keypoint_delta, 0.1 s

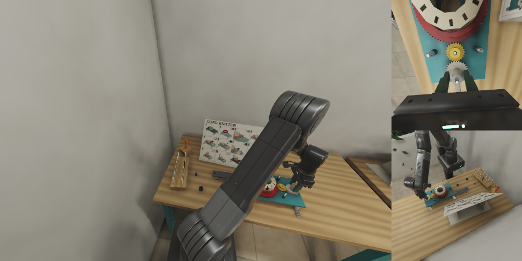R 516 644 409, 2 100 0, 20 0 98, 34. Base. Camera 1561, 0 57 82, 100 0 0

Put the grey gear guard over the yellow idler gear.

R500497500500499500500499500 B500500500
